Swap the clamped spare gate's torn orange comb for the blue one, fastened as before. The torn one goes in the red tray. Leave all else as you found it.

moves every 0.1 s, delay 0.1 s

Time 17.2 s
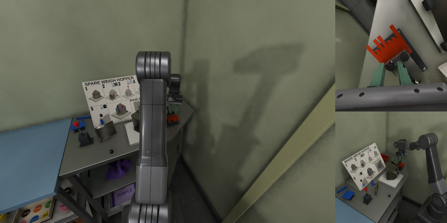C536 R511632428500600500404500528027e492531348

R500500499500560500500
R499500499500560500500
R500499499500560500500
R499499499500559500500
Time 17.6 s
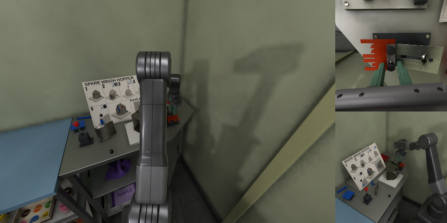C537 R511635428500600500463500593027e491533348

R500499499500559501500
R500499499500560501500
R500499499500560500500
R499499499500559500500
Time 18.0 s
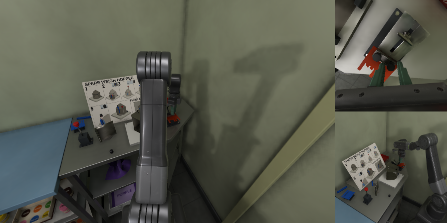C537 R511635428499600500550500587027e491534348

R499499499500557500483
R500499499500547500500
R500499499500534500500
R500499499500518500500
